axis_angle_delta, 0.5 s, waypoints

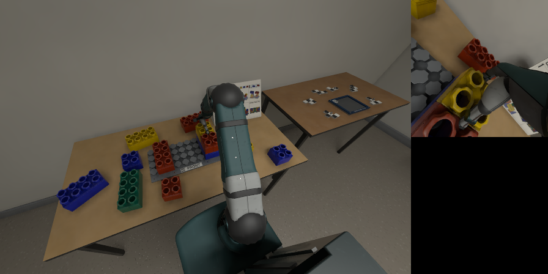R 657 -144 142, -22 -8 -97, 97 -7 -21, 96, tips 15 -15 122, 21 105 125, 4 106 125. Base. Camera 11 141 856, 60 -27 -75, -41 -91 0

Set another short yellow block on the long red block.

position: 0.0 0.0 3.5; rotation: -0.95 -0.29 -0.12 0.1; thumb: 0.0 0.2 0.1; index: 0.0 0.1 0.0; middle: 0.0 0.1 0.0
base: 0.0 0.0 0.0
